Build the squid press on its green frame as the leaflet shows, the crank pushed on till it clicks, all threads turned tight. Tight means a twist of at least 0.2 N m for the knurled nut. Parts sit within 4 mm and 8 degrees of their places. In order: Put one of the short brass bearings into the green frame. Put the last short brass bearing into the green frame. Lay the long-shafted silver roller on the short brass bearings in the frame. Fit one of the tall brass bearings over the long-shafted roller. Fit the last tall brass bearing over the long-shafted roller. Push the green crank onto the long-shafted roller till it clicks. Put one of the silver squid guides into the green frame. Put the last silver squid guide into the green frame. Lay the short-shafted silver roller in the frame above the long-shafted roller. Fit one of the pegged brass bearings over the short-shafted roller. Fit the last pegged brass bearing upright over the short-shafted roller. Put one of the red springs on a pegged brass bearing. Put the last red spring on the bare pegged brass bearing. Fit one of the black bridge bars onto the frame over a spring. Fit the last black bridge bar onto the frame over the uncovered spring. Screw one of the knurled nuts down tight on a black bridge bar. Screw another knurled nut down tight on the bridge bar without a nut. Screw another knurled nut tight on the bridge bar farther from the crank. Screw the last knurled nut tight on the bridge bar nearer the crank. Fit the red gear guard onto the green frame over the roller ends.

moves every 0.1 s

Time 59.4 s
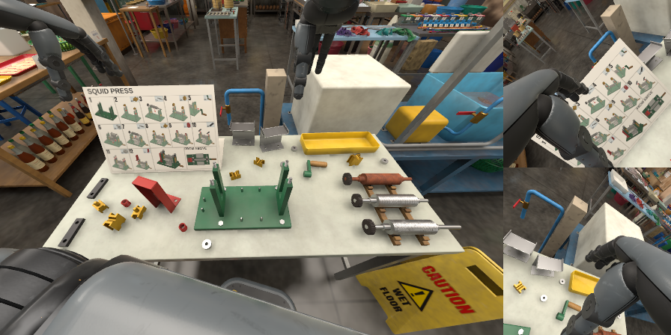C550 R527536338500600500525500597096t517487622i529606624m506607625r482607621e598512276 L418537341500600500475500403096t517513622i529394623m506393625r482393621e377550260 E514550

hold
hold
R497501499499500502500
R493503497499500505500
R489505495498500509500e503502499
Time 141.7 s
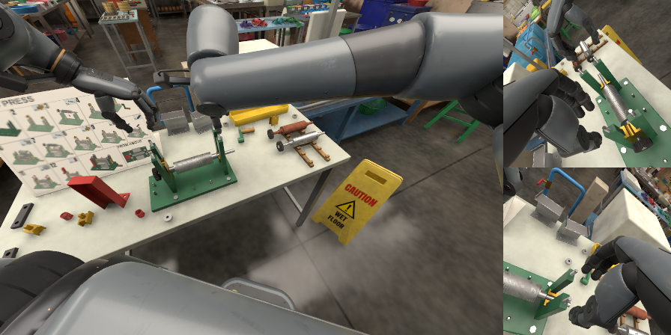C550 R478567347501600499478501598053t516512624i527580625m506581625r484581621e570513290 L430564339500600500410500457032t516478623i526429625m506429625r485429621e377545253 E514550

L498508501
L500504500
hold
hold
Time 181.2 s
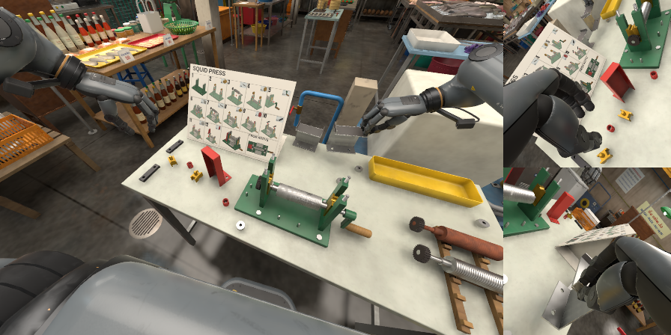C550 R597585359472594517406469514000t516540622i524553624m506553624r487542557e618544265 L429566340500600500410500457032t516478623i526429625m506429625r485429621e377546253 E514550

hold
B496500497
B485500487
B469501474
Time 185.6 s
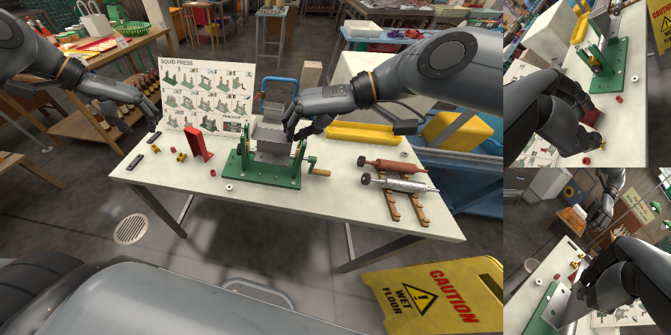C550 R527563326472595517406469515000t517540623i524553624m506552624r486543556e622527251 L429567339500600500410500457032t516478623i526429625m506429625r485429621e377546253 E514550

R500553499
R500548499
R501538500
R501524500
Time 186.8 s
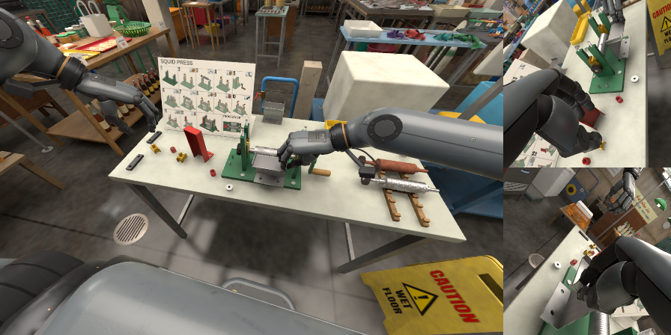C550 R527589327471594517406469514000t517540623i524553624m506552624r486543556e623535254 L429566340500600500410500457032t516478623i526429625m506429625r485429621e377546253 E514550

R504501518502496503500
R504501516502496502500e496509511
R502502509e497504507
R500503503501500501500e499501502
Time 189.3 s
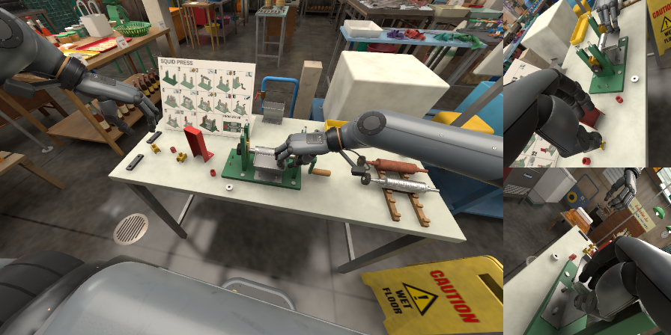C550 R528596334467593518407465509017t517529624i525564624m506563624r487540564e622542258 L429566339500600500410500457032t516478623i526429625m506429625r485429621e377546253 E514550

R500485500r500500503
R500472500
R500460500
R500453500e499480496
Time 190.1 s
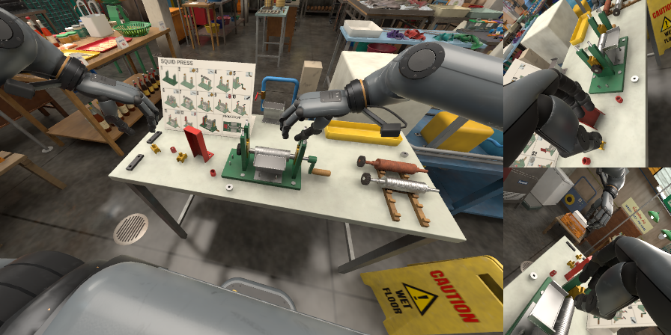C550 R528567334467593518407465509017t517530624i525564624m506563624r487540566e622532256 L429566339500600500410500457032t516478623i526429625m506429625r485429621e377546253 E514550

hold
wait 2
R500500500
B500500501
B504500509
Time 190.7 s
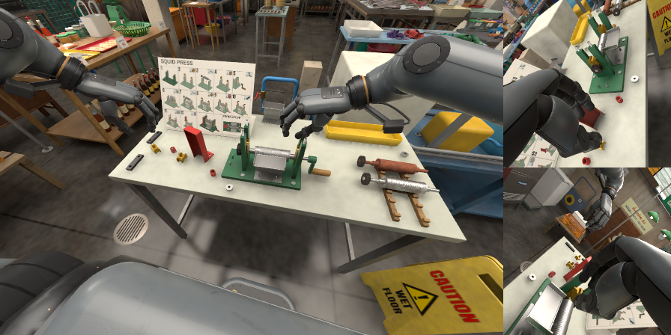C550 R528567334467593518407465509017t517530624i525564624m506563624r487540566e622532256 L429566339500600500410500457032t516478623i526429625m506429625r485429621e377546253 E514550

B510500523
B517501541
R498501503 L498501502 B522501557
B526502566
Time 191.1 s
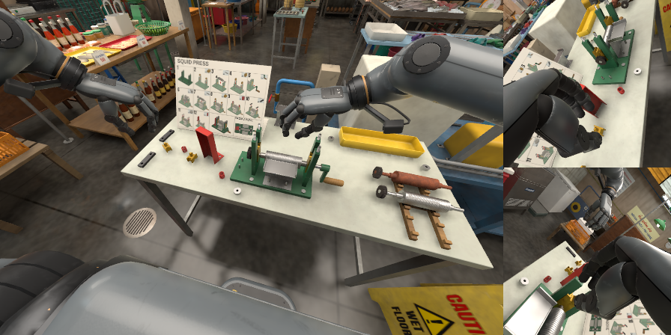C550 R528566334467592519407465509017t517530624i525564624m506563624r487540566e621532261 L429566340500600500410500457032t516478623i526429625m506429625r485429621e376546252 E514550

R498500501500499499500 L498501500 B529502570
B530502571
B528502568
B525502561
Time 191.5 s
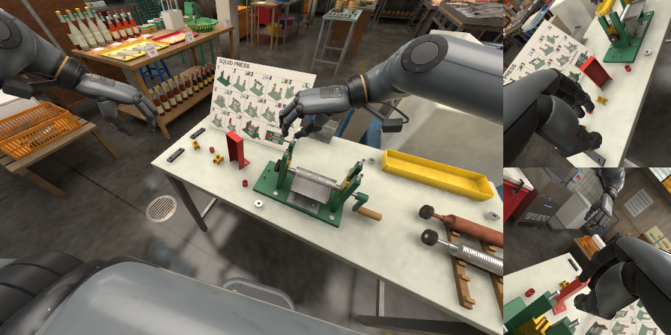C550 R528567334467593518406466508017t517530624i525564624m506563624r487540566e621532261 L429566339500600500410500457032t516478623i526429625m506429625r485429621e376546251 E514550

B520501549
R500499498 B515501533
B508501517
L502498499
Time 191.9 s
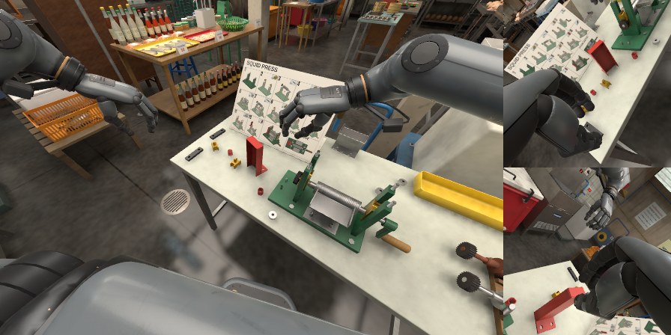C550 R528567334468593518406466508017t517530624i525564624m506563624r487540566e622532257 L429567339500600500410500457032t516478623i526429625m506429625r485429621e377546252 E514550

R502500498 L503499499
hold
L500500500
hold
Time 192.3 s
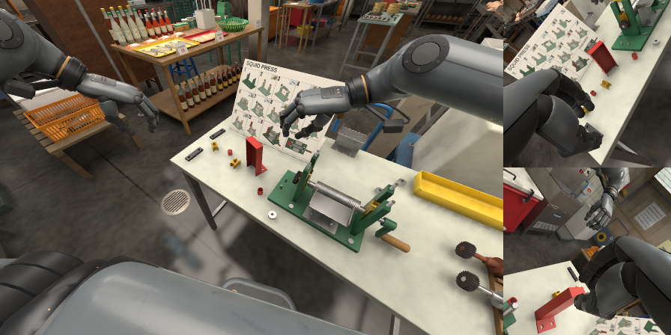C550 R528567334467593518406466508017t517530624i525564624m506563624r487540566e621532256 L429566339500600500410500457032t516478623i526429625m506429625r485429621e377546253 E514550

hold
hold
R502500500t500499500i500501501 B500500500
R509502503500502500500t500498500i500502501m500503501
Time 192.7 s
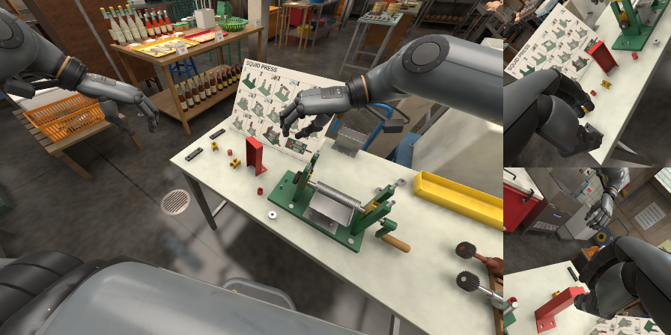C550 R528567334467593518406466508017t517530624i525564624m506563624r487540566e621532256 L429566339500600500410500457032t516478623i526429625m506429625r485429621e377546253 E514550

R518503508500504500500i500502500m500503500
R531506513500506500500m500502500
R541508517499508499500t500499500
R546509519499509499500
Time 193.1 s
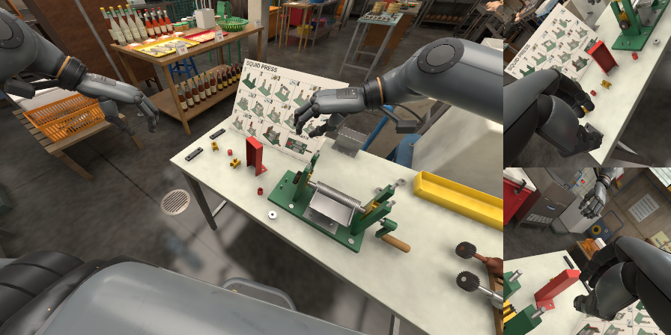C550 R541569339469593520407466516021t516528624i525566624m506566625r487540566e624533252 L429566339500600500410500457032t516478623i526429625m506429625r485429621e377546253 E514550

R548509520499509499500e504501490
R548510520499509499500e503500492
R548509521500510499500
R549509520499510499500
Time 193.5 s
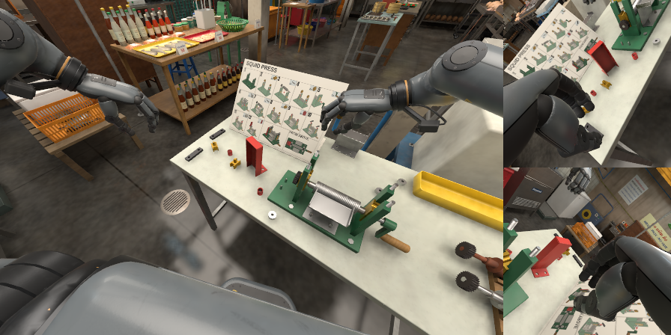C550 R559573347473593523410467527022t516528624i525566624m506566625r487540566e625535249 L429567339500600500410500457032t516478623i526429625m506429625r485429621e377546253 E514550

R549509520499510499500
R548509521500510499500
R548510521500509499500e499505505
R548510520499509499500e498504507
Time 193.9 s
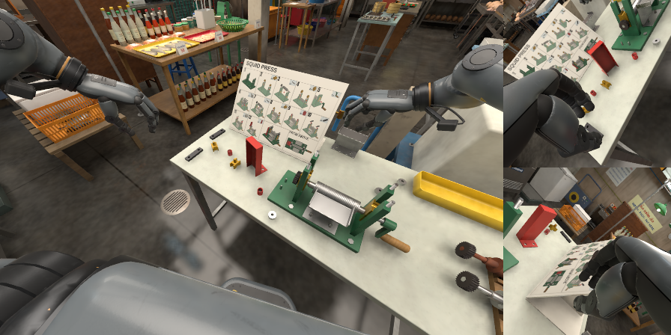C550 R580577356477594526414468541022t516528624i525566624m506566625r487540566e625537250 L429567339500600500410500457032t516478623i526429625m506429625r485429621e376546253 E514550

R547509520499510499500e497503508
R546509519499510500500
R542508518500509500500
R532506514500506499500
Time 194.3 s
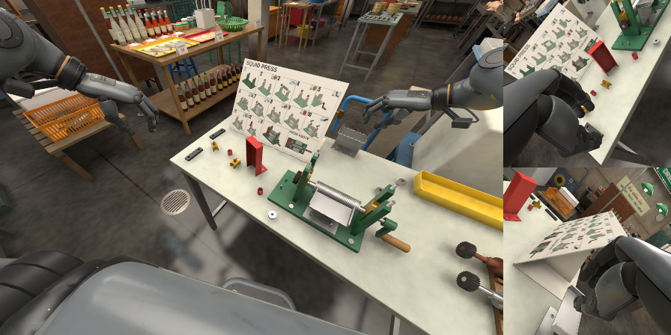C550 R603581365481594527422469554022t516528624i525566624m506566625r487540566e624540254 L429566339500600500410500457032t516478623i526429625m506429625r485429621e377546253 E514550

R522504509500504499500
R511501504
R503500501
hold
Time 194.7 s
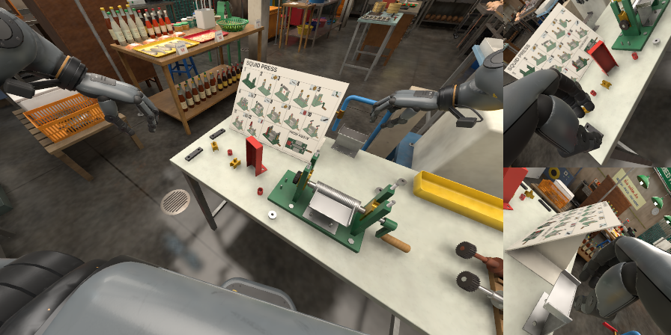C550 R609582368483594528423469556022t516528624i525566624m506566625r487540566e623541256 L429566339500600500410500457032t516478623i526429625m506429625r485429621e377546253 E514550

hold
R500507500
R500516500500501500500
R500525500
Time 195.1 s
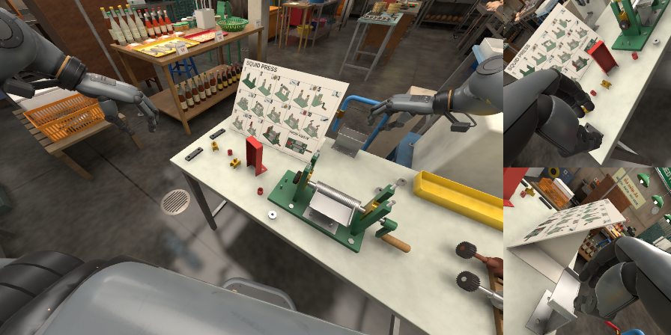C550 R609585368483594528424469557022t516528624i525566624m506566625r487540566e623542256 L429566339500600500410500457032t516478623i526429625m506429625r485429621e377546253 E514550

R500530500499500500500
R500528500e499509504
R500523500e499505503
R499517500
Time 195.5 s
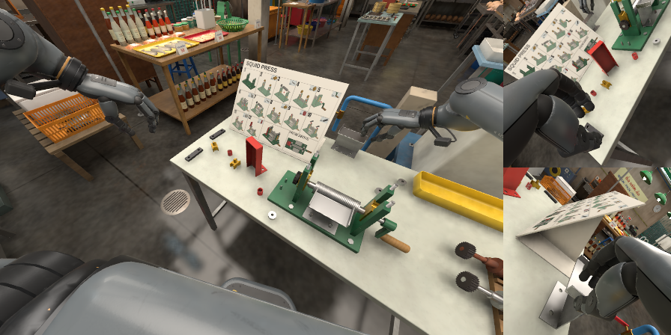C550 R609597368483595527424470557022t516528624i525566624m506566625r487540566e623546257 L429567339500600500410500457032t516478623i526429625m506429625r485429621e376546253 E514550

R500512499
R500506499
R500502500
R500500500
Rt500504500i500498500m500497500
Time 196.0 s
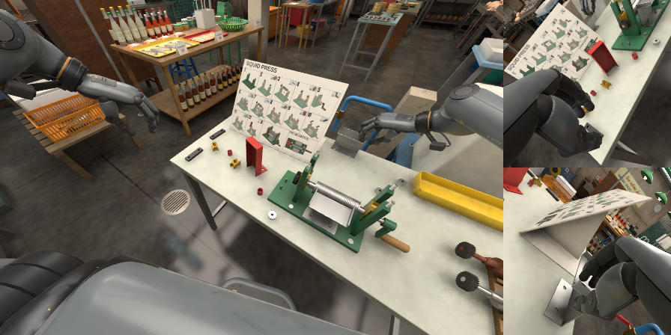C550 R609601368483595527424470557022t516528624i525566624m506566625r487540566e623548258 L429567339500600500410500457032t516478623i526429625m506429625r485429621e377546253 E514550

Rt500506500i500496500m500495500
Ri500496500m500495500
Rt500505500i500496500m500495500
Rt500505500i500496500m500495500
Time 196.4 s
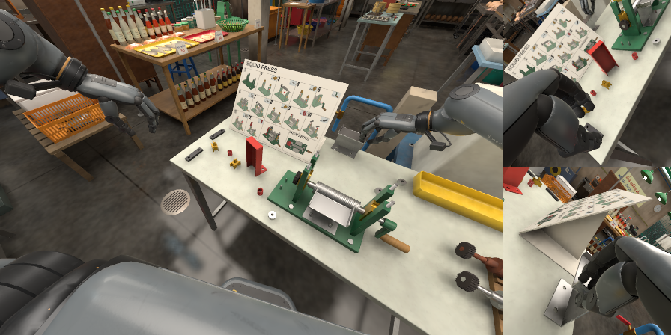C550 R609601368483595527424470557011t517534624i525562624m506561625r487540566e623548258 L429567339500600500410500457032t516478623i526429625m506429625r485429621e377546253 E514550

Rt500505500i500496500m500495500
Rt500505500i500495500m500495500
Rt500505500i500495500m500495500
Rt500501500i500495500m500499500
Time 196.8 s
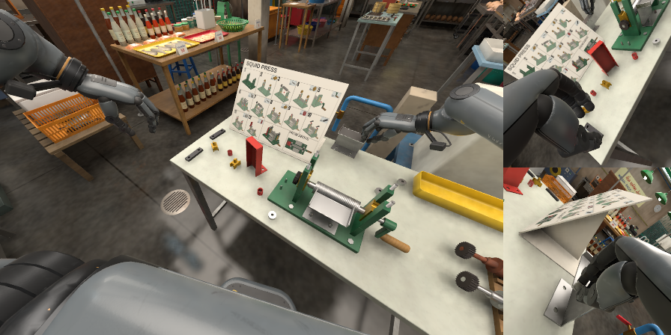C550 R609601368483595527424470557001t516538624i524556625m506556625r487540566e623548258 L429567339500600500410500457032t516478623i526429625m506429625r485429621e377546253 E514550

Rt500502499m500498499
Rt502518493i499493497m500491495r500500499
Rt505534484i499485493m500484491r500500497
Rt508543474i498480489m500479487
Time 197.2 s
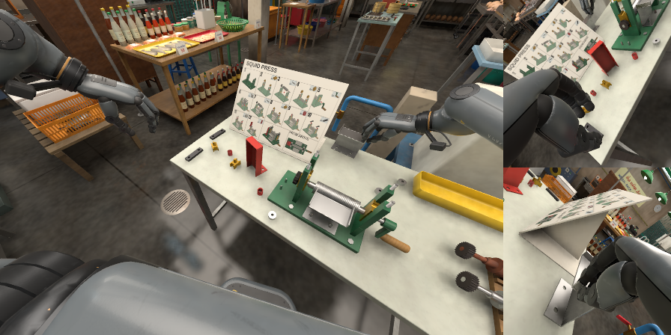C550 R609601368483595527424470557000t516540624i524555625m506555625r487540566e623548258 L429567339500600500410500457032t516478623i526429625m506429625r485429621e377546253 E514550

Ri498479489r500500497
Rt508540475m500478487r500500497
Rr500500497
Ri498478489r500500497
